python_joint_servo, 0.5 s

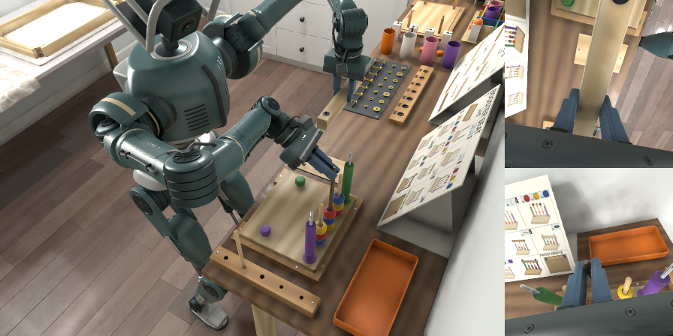R joints 108 18 -103 123 -134 87 -73, 473 -9 250, 82 5 -57, 6 -100 0, 8. L joints 138 55 -124 116 -64 86 142, 385 250 271, 0 0 -100, -100 0 0, 27. Torso joints 402. Base. Camera 707 -630 943, -42 56 -72, 84 54 -7
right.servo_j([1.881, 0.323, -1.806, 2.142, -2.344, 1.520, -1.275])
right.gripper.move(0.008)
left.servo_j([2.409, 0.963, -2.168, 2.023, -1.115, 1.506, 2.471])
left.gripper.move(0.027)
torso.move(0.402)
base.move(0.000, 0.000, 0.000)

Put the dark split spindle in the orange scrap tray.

right.servo_j([1.975, 0.394, -1.704, 2.051, -2.191, 1.467, -1.449])
right.gripper.move(0.000)
left.servo_j([2.409, 0.962, -2.167, 2.022, -1.114, 1.507, 2.472])
left.gripper.move(0.015)
